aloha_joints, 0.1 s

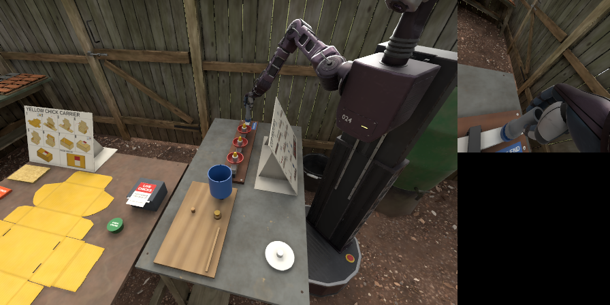R joints 50 119 -113 107 24 -37 134, 94 -620 155, 3 -3 -100, -1 -100 3, 17, tips 11 25 104, 21 54 105, 5 56 105, -9 36 47, -18 35 42. Torso joints 733. Base. Camera 765 279 758, -38 -66 -65, -85 52 -3
[0.880, 2.082, -1.976, 1.873, 0.413, -0.651, 2.341, 0.21, 0.011, 0.025, 0.104, 0.021, 0.054, 0.105, 0.005, 0.056, 0.105, -0.009, 0.036, 0.047, -0.018, 0.035, 0.042, 0.733, 0.000, 0.000, 0.000]

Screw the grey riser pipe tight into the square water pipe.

[0.843, 2.018, -1.874, 1.858, 0.706, -0.868, 2.403, 0.03, 0.014, 0.037, 0.100, 0.019, 0.048, 0.103, 0.004, 0.048, 0.103, -0.009, 0.036, 0.047, -0.018, 0.035, 0.042, 0.733, 0.000, 0.000, 0.000]
